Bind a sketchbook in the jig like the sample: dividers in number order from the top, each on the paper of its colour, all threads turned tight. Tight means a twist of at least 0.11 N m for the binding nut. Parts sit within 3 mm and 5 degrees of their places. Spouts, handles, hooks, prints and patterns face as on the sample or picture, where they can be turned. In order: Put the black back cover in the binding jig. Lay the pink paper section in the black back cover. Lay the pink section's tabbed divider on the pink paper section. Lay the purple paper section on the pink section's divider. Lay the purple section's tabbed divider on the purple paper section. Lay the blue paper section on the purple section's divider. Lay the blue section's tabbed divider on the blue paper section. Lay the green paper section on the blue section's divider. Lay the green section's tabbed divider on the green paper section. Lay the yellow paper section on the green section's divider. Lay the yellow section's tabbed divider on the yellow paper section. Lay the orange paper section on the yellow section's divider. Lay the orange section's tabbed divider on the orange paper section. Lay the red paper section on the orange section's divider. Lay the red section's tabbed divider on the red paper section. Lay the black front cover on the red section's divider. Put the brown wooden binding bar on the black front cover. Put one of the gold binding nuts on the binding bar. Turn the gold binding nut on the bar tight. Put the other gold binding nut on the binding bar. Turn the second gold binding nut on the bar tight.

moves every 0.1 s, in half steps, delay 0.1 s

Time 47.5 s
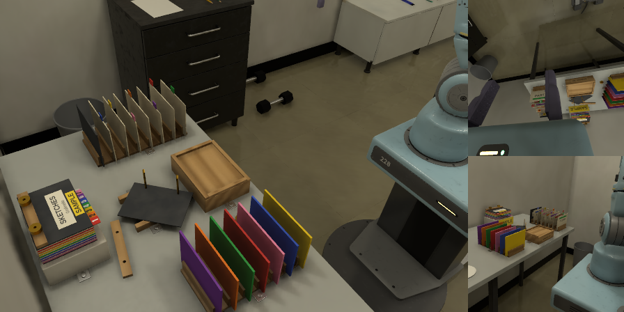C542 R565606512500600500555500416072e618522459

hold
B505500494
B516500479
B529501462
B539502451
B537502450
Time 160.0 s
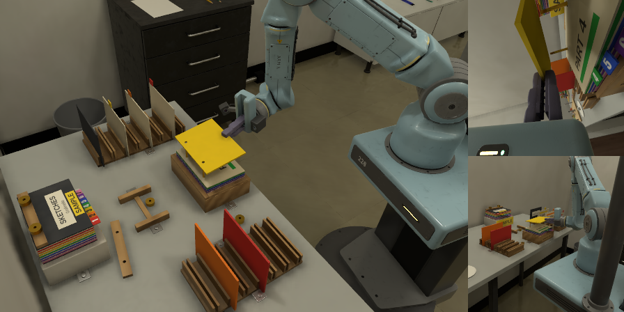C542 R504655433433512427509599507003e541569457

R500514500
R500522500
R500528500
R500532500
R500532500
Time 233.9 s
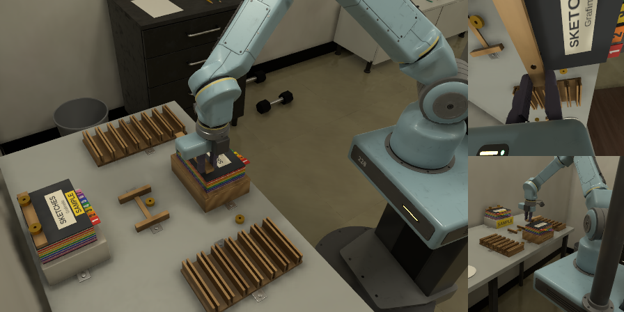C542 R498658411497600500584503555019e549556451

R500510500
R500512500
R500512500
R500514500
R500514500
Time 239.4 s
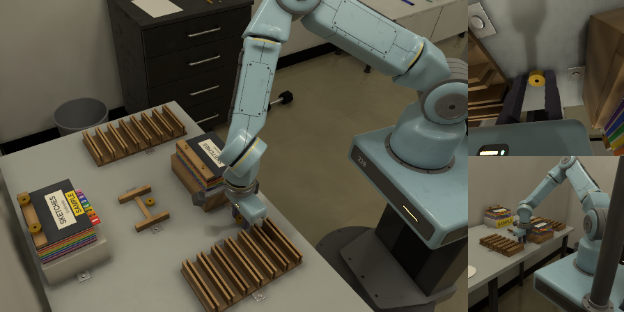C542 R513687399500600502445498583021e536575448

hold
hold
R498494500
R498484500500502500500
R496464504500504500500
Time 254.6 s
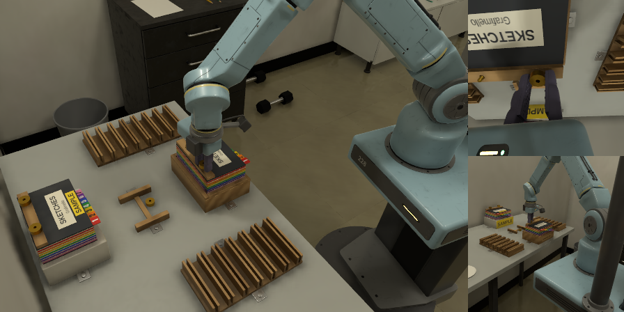C542 R495661411500600500550500413020e551552427

R492500496500612500500
R492500498500614500500
R490500500500612500500
R492498502500594500500e502506474
R496498502500562500500
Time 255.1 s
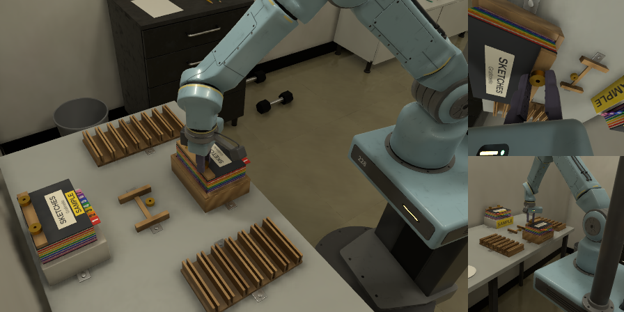C542 R492660411500600500452500412020e551554417

R498498502500544500500
R498500502500538500500
R498500502500536500500
R498498502500536500500
R498500504500558500500
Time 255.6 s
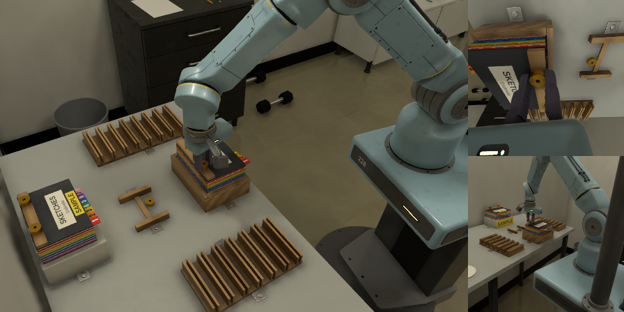C542 R492660412500600500422500437020e552555413

R496500506500590500500
R498500508500608500500
R500500508500612500500
R502500508500612500500
R502500508500614500500
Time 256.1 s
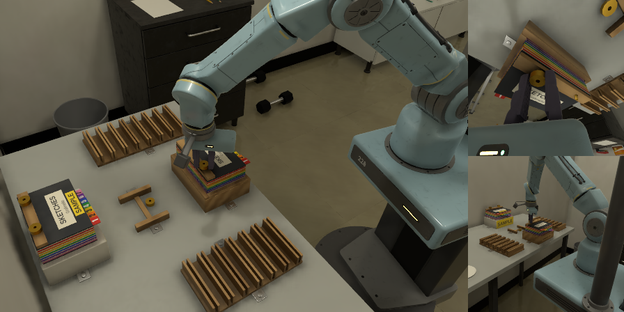C542 R491660414500600500404500529020e553558403

R502500506500594500500
R502500504500562500500
R502498502500542500500
R502500502500538500500
R502500502500536502500
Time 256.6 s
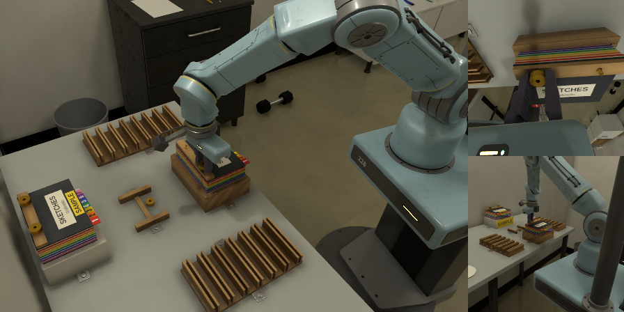C542 R492660415500600500439500579020e554561395

R502500502500538500500
R504500502500558500500
R506500502500588500500
R508500502500606500500e508522460
R510500500500612500500
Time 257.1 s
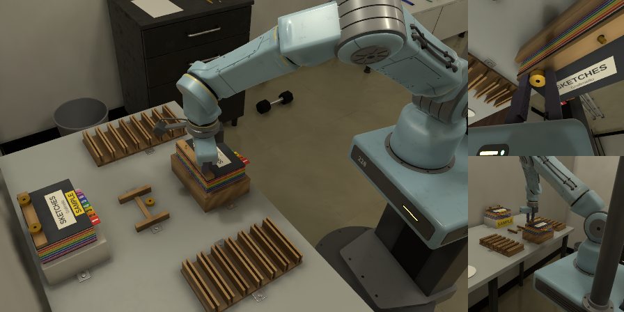C542 R494660415500600499502501600020e556565387

R508500500500592500500
R504500498500556500500
R502500500500534500500
R502500500500528500500
R502500500500528500500e504518480
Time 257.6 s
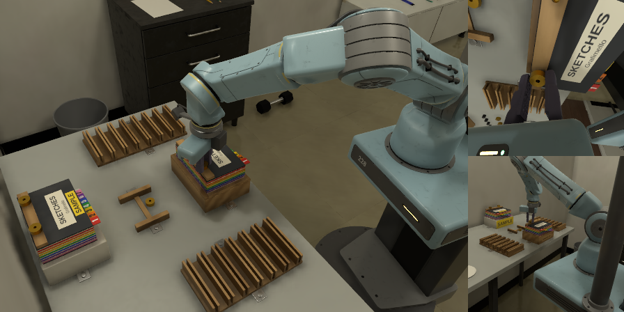C542 R495661414500600499555501584020e557570381

R502500500502528500500e504528472
R502500500502530500500e504536466
R502500500500534500500e504548460
R502500498500526500500e504542468
R502500498500512500500
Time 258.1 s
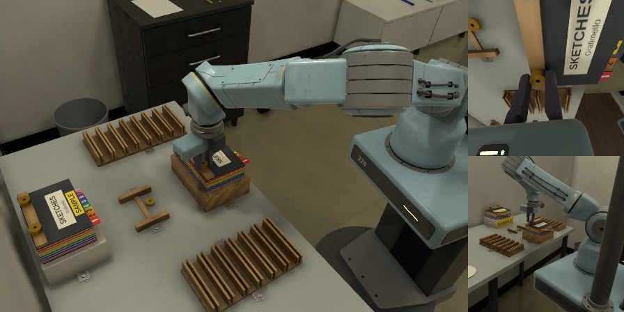C542 R495661414500600499576501565020e558580372

hold
hold
R500500500500500500510
hold
hold
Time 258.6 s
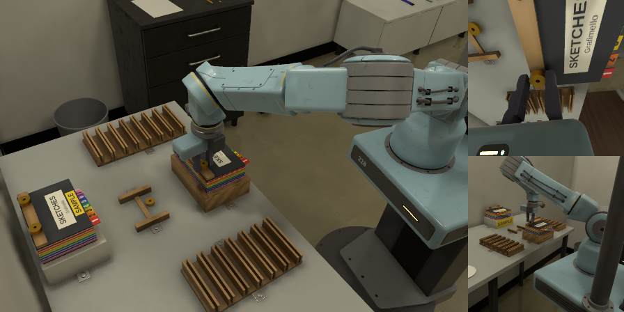C542 R495661414500600499577501564031e558580371

hold
R500500500500496500500
R502498504500482500500e500510494
R502498508500464500500
R498500510500440500500
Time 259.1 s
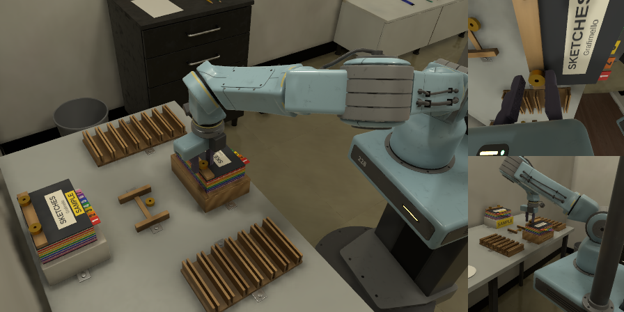C542 R496660414500600499567501575030e558581371

R494500510500422500500
R488500506500404500500
R486500502500392500500
R486500500500388500500
R486500498500388500500
